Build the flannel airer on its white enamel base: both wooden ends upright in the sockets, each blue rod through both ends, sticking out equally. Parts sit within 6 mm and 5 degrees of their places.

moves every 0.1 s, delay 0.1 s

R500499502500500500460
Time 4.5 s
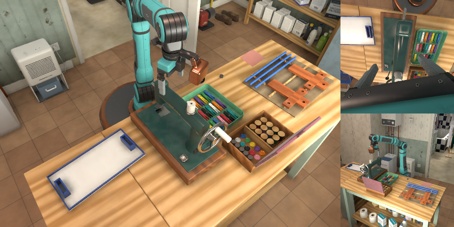C550 R500669433500600500555500583110

R504499504499500499460
R511500507499501499466
R522502513497503498500
R534505519496504496500
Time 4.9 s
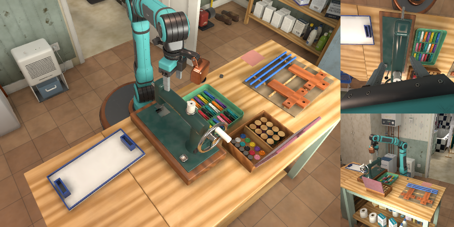C550 R502669434501600499556500583068

R545507524495505495500
R554510528495505494500
R560513528495505494500
R563515529495505493500
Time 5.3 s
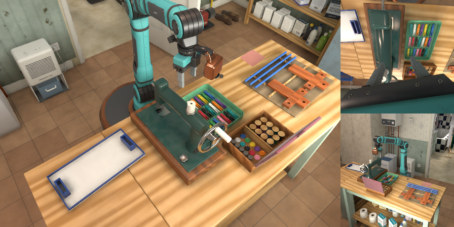C550 R518673442506600494561502580068

R565516528495505493500
R565518527495505493500
R565519525496504494500
R565520524496504495500
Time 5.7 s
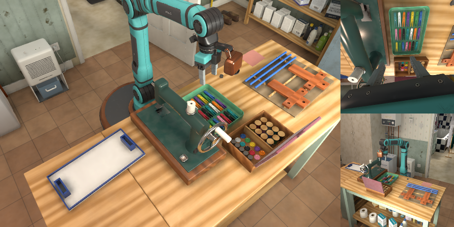C550 R539679450512598487565502576068

R565521523497503495500
R565522523497503495500
R564522522497502496500
R564522522498502496500
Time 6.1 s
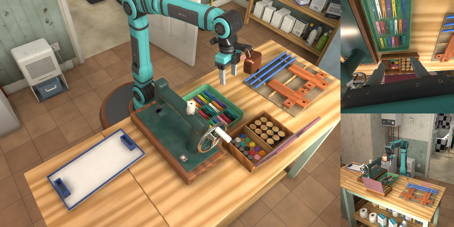C550 R561686458516597483568501573068

R565523521498502497500
R565523521
R565522521498501498500
R564522521499501498500
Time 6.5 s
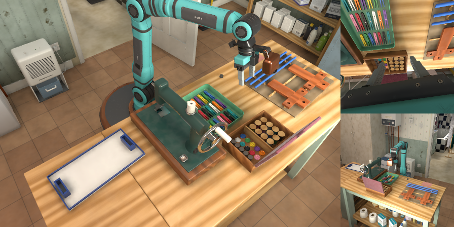C550 R583694465518596481570501571068

R564521521499501497500
R564521522499501498500
R564521522499501498500
R564521522
